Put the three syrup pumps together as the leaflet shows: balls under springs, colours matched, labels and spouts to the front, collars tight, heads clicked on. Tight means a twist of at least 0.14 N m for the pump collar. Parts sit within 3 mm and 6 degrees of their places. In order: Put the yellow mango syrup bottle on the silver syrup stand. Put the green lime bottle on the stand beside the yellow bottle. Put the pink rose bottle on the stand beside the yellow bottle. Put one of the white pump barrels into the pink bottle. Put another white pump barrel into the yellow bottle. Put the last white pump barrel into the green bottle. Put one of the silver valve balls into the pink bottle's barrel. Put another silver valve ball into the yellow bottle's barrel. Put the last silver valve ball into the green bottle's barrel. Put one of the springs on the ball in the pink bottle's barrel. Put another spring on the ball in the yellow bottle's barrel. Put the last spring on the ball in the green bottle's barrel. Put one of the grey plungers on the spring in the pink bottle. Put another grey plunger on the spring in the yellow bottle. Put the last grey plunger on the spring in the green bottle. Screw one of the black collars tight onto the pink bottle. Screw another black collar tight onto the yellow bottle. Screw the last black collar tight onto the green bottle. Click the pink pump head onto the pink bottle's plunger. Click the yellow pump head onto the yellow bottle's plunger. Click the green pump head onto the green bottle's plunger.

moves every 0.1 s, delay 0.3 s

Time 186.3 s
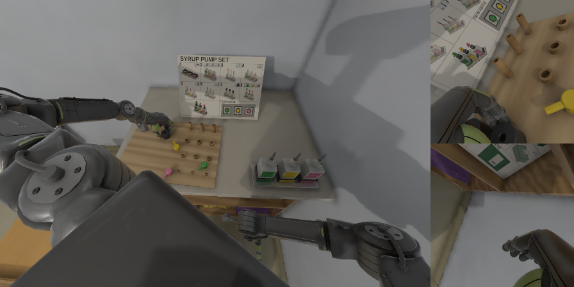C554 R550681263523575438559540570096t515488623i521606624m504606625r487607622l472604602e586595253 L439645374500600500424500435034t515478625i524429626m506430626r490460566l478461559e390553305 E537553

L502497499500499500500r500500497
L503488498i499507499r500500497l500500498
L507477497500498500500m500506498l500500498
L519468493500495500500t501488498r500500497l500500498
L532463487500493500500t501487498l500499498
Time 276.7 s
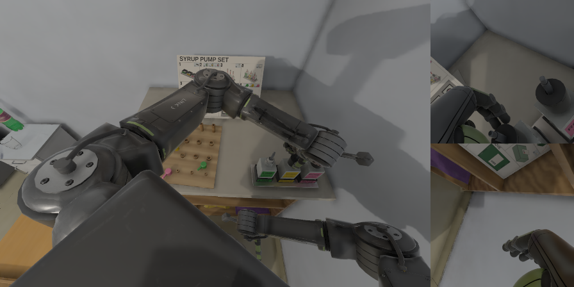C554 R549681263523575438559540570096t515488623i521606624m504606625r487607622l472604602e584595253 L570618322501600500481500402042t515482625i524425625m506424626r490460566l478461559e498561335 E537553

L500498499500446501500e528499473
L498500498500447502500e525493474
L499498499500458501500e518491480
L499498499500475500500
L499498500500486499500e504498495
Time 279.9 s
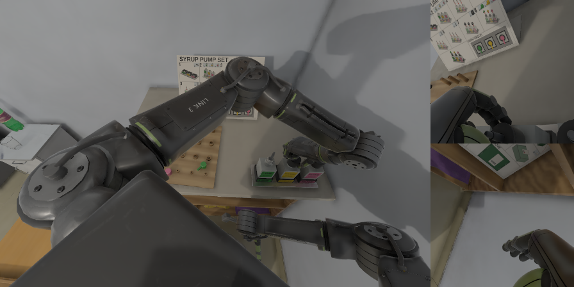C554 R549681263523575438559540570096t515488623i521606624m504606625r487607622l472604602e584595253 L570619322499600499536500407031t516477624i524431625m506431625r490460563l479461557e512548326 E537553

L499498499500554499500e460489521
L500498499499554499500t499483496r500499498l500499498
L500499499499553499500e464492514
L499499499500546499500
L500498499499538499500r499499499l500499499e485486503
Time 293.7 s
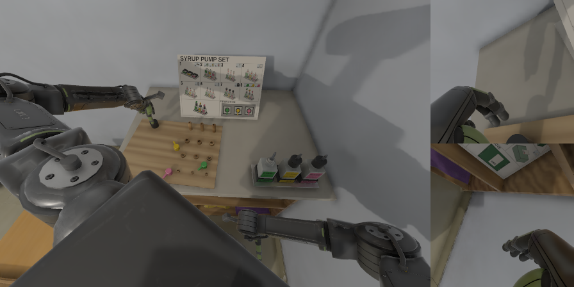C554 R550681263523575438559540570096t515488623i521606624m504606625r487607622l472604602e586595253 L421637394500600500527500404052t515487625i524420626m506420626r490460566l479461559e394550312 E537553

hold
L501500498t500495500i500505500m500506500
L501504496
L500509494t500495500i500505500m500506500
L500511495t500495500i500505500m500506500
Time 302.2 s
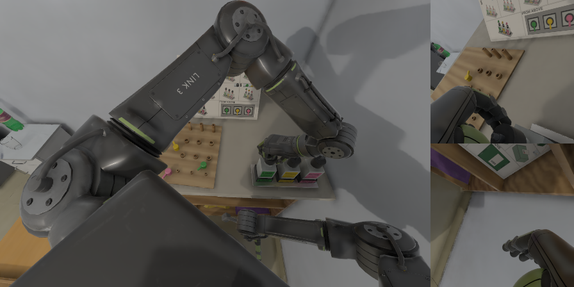C554 R549681263523575438559540570096t515488623i521606624m504606625r487607622l472604602e584595254 L549616323500600501576501435032t515479624i523431625m507431626r490457556l478458551e508528326 E537553

Lt501487498i499506499
Lt501485497i499507498m499507497
Lm500507498
L499500499500501500500
L500499499499507500500t500490498i500504499m500504499
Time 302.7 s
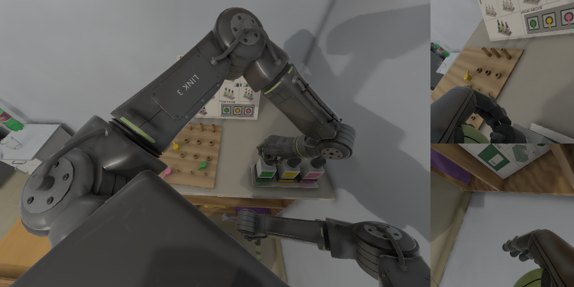C554 R549681263523575438559540570096t515488623i521606624m504606625r487607622l472604602e584595254 L549616323500600501576501435032t516479624i523432625m506432625r490457556l478458551e508530327 E537553

L500499499499515500500t500489498m500505499
L499500499499531499500t500490498e486504512
L499500500499547499500e473514523
L499500500500554499500t500489498e464520528
L500500500500554499500t500487498i499505499e464512523
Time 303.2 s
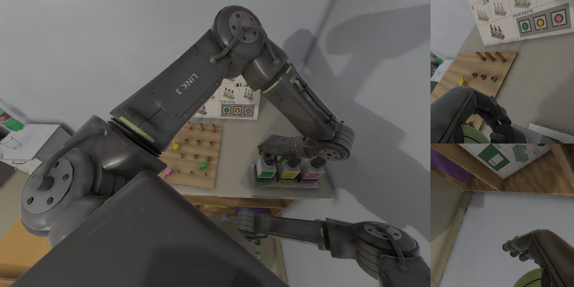C554 R549681263523575438559540570096t515488623i521606624m504606625r487607622l472604602e584595254 L549616323499600500571501429032t516479624i524432625m506432625r490457556l478458551e507529328 E537553

L500499499500554499500t500486497i499506499m500506498
L500499499500555498500t500485497
L500500498500555498500t499485497e453490514
L500499498500555499500
L500499498500555499500e458489506
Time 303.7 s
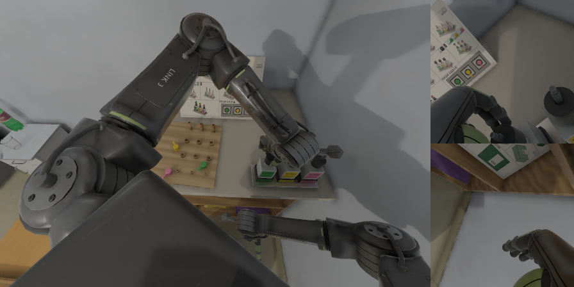C554 R549681263523575438559540570096t515488623i521606624m504606625r487607622l472604602e585595253 L549616323499600500480500402032t516479624i524432625m506432625r490457556l478458551e489534339 E537553

L500499499499552499500
L500498499499537499500
L500498499500521499500
L500499498500514499500e502489496
L500499498500512499500t500488498
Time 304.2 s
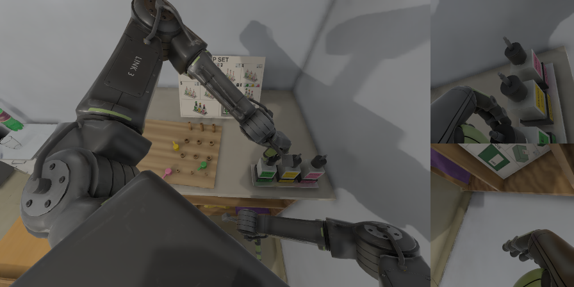C554 R549681263523575438559540570096t515488623i521606624m504606625r487607622l472604602e585595253 L549617323499600500406499466032t515478624i524431625m506431625r490457556l478458551e468527343 E537553

L500499498499512500500t500491498i499505499m500505499
L500499499499512500500
L500499499500512500500
L500499498500512500500i500505499e512486492
L500499499500511500500e507494496
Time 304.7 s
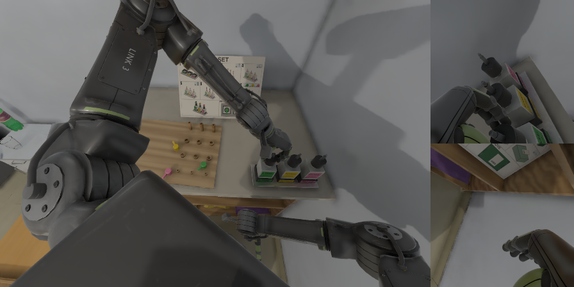C554 R549681263523575438559540570096t515488623i521606624m504606625r487607622l472604602e585595253 L549617322500600500400500494032t515478624i524431625m506431625r490457556l478458551e468521341 E537553

L500499500501510500500e500502501
L501499499501510500500e494511506
L500499497500510500500
L499499497500510500500
L499498499500509499500
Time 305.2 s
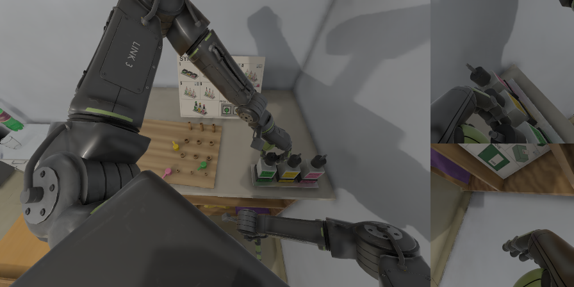C554 R549681263523575438559540570096t515488623i521606624m504606625r487607622l472604602e585595253 L549617323500600500402500518032t515479624i524431625m506431626r490457556l478458551e472516339 E537553

L499498499500509499500
L500498498500510500500
L500499499500510500500
L500499499500509500500
L500499499500509500500
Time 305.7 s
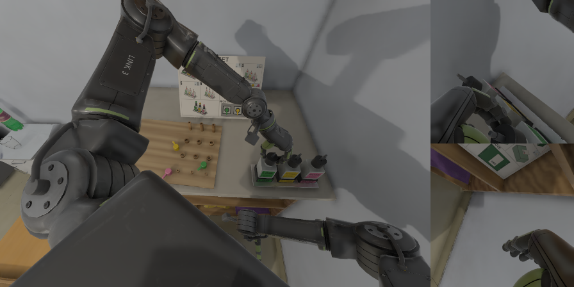C554 R549681263523575438559540570096t515488623i521606624m504606625r487607622l472604602e585595253 L549617323500600500406500533032t515479624i524431625m506431626r490457556l478458551e464529344 E537553

L500498498500509500500
L500499499501515500500
L500499499501529500500
L500499499500541500500
L500499499500548500500t499489498m500506498
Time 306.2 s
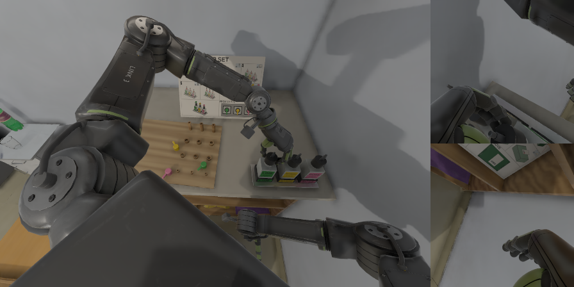C554 R549681263523575438559540570096t515488623i521606624m504606625r487607622l472604602e585595253 L549617323500600500414500551032t515479624i524431625m506431626r490457556l478458551e461537346 E537553

L500499498500552499500t499488498i499506499
L500499498500555499500t500486497m500507497e548509490
L499500498501555500500t500485497i499507498
L499499498501555500500e550499482
Re499498499 L500499499501554500500m500507498e546493481
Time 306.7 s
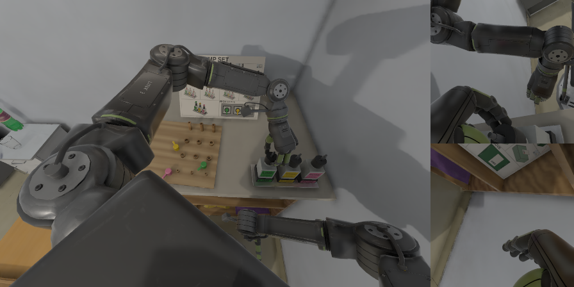C554 R549681263523575438559540570096t515488623i521606624m504606625r487607622l472604602e585595253 L549617322500600500472500596032t515479624i524432625m506431626r490457556l478458551e473551345 E537553

L500500500501546500500
L499501499502536500500
L499498500502521500500e514495492
hold
Lt500490498i499504499m500505498
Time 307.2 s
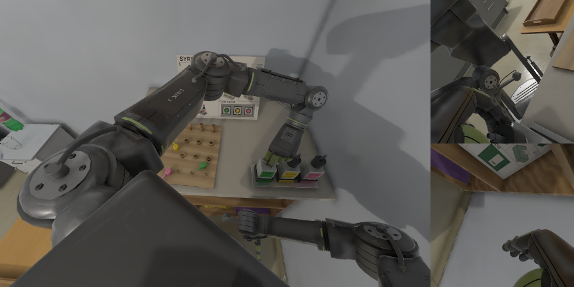C554 R549682263523575438559540570096t515488623i521606624m504606625r487607622l472604602e584595253 L549617322500600499559501581032t515479624i524432625m506431625r490457556l478458551e496551337 E537553

hold
hold
hold
L500500499500499500500t500495499i500503499m500503499
L500500499500497500500t500499500i500501500m500501500
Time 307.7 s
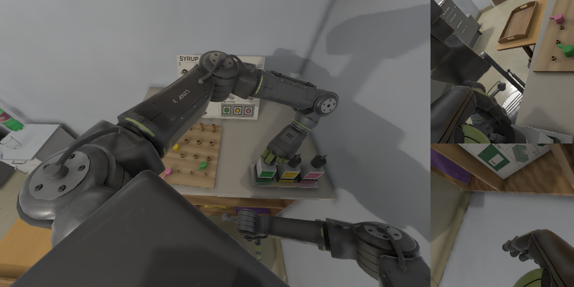C554 R549681263523575438559540570096t515488623i521606624m504606625r487607622l472604602e584595253 L549617322500600500577500563032t515479624i524431625m507431625r490457556l478458551e500549335 E537553

L500500499500492500500t500502500i500498500m500498500
L500500499500485500500t500504500i500496500m500496500
L499499499501469500500i500496500m500496500e481500511
L500499499501455500500t500502500
L499498500500448500500
L499497499499447500500i500499500m500498500r500501502l500501501e455497517
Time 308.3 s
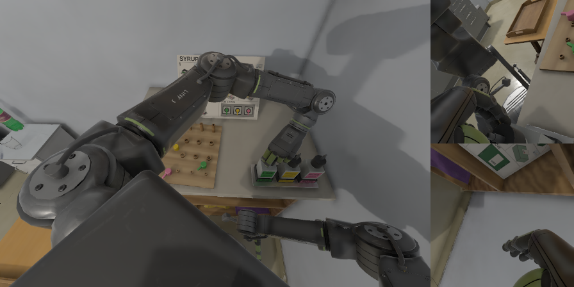C554 R549681263523575438559540570096t515488623i521606624m504606625r487607622l472604602e584595253 L549617323500600500569500573037t515481624i524429625m507429625r490457556l478458551e498550337 E537553

L499498499499447500500i500498500r501503503l501502505
L500498499500447500500t500499500r500502506l500501504e455490510
L500498499500447500500r500501504l501502504
L500498498500448500500r500500503l501501504
L500498498499457499500r500500502l501501504e477475500
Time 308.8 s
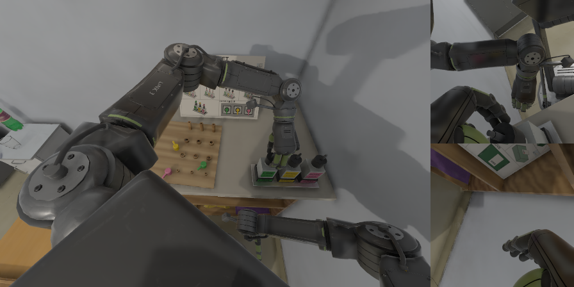C554 R549680263523575438559540570096t515488623i521606624m504606625r487607622l472604602e585595253 L549617322499600501493499600042t515483624i524426625m507425626r490458557l478459551e477549345 E537553

L501498498500466499500r500500502
L502499498500470500500r500500502
L501500497500474500500r500500502l500500501
L500498498500481500500r500500502
L500498498500486500500r500500502e518469488
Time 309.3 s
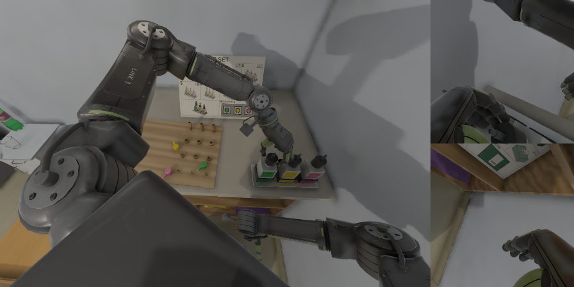C554 R549681263523575438559540570096t515488623i521606624m504606625r487607622l472604602e585595253 L550617323500600501414500552042t515482624i524425625m507425626r490460563l479461558e462537346 E537553

L499499498500489501500e517476489
L499500498499489501500
L500500498499489500500e496506503
L500499498500488500500
L499499500501488500500
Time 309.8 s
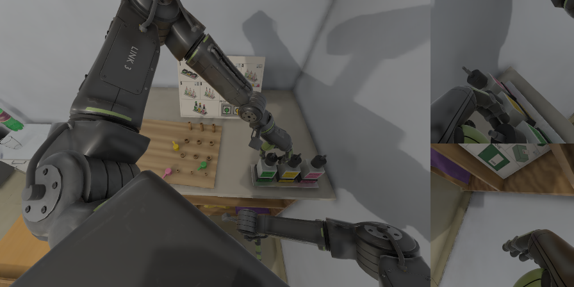C554 R549681263523575438559540570096t515488623i521606624m504606625r487607622l472604602e585595253 L549617323500600501402500520042t515482624i524425625m507425626r490460566l479461559e470519340 E537553

L499499500501489500500
L500499499500485500500
L500500498500471501500
L500500499500457501500e509525505
L500499500501450501500
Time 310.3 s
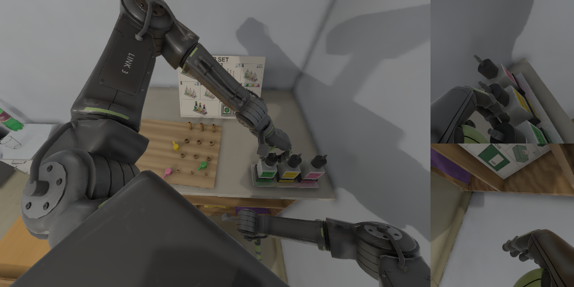C554 R549681263523575438559540570096t515488623i521606624m504606625r487607622l472604602e585595253 L549617323500600500400500498042t515482624i524425625m507425626r490460566l479461559e465527343 E537553

L501499499501447501500e541513496
L500499498500447501500
L500499499500447501500e548510488
L499500499501447502500e548505485
L500500498501447502500
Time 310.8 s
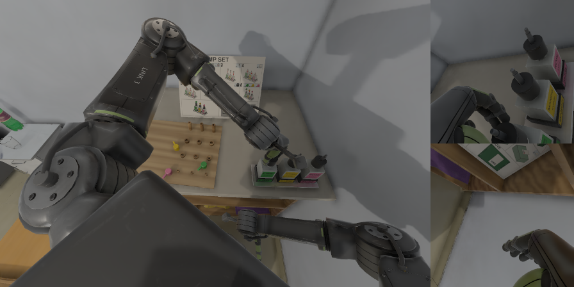C554 R549681263523575438559540570096t515488623i521606624m504606625r487607622l472604602e585595253 L549617323500600500430500429042t515482624i524425625m507424626r490460566l479461559e473538345 E537553

L500500498500447502500e536514485
L499500498500448502500
L499499498500448502500e528502484
L499500498500450501500e523491485
L500498499500466500500
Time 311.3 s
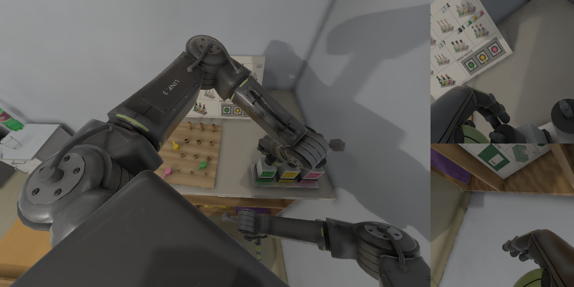C554 R549681263523575438559540570096t515488623i521606624m504606625r487607622l472604602e584595253 L549617323501600500522500403042t515482624i524425625m507424626r490460566l479461559e495544338 E537553

L501499497499484501500e509493493
L500501492498493502500e518461480
L499499497500492500500e525439466
L499496503502489499500e516457473
L500496503501490499500e507485488
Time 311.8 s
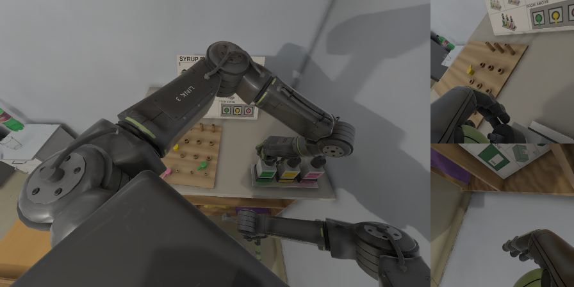C554 R549681263523575438559540570096t515488623i521606624m504606625r487607622l472604602e584595253 L549617323499600500581500441042t515482624i524425625m507424626r490460566l479461559e504543332 E537553

L499499501499492500500e505495493
L499499501499493500500e507493490
L499499499500496500500
hold
L499499499
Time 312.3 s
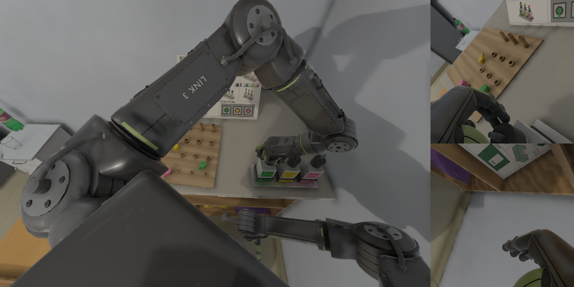C554 R549681263523575438559540570096t515488623i521606624m504606625r487607622l472604602e584595254 L549617323500600500589500455042t515482624i524425625m507424626r490460566l479461559e512525321 E537553

hold
hold
hold
L499499500
hold
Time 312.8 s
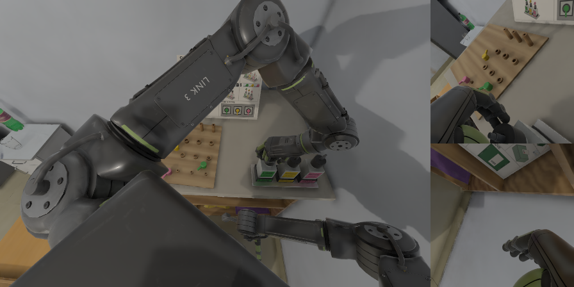C554 R549681263523575438559540570096t515488623i521606624m504606625r487607622l472604602e584595253 L549617323500600500591500458042t515482624i524425625m507424626r490460566l479461559e513524320 E537553

hold
L499499499500501500500t500498500i500502500m500503500
L499499499500504500500t500495500i500504500m500506500e498504504
L499499499500508499500e495504507
L499500499500514499500t500496500i500504500m500506500e493506510
L498500499500530500500t500501500i500504500m500501499e487511517
L498500500500546500500i500504500e477517526
